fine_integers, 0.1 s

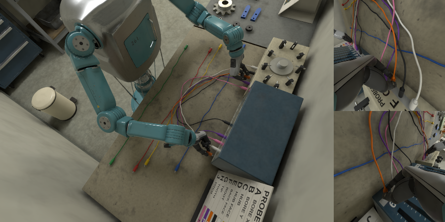R 644 -299 51, 70 -28 -66, -1 91 -41, 2, tips 14 34 125, 16 58 126, 7 45 64. L 645 138 51, 70 29 -65, 1 91 41, 2, tips 14 -35 125, 16 -59 126, 7 -45 64. Base. Camera 637 -437 821, -30 26 -92, 85 51 -13
64392,-29931,5078,-2134,23258,-4903,212,1417,3405,12456,1580,5776,12611,682,4460,6373,64496,13844,5128,2078,23227,4889,204,1421,-3484,12455,1626,-5869,12614,685,-4506,6356,0,0,0

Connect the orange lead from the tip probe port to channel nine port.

64953,-30003,5079,-2122,23253,-4910,0,1563,4319,12183,1748,4897,12339,674,4463,6367,64998,13851,5129,2085,23214,4886,0,1593,-4355,12167,1738,-5016,12314,684,-4506,6370,-11,-9,0
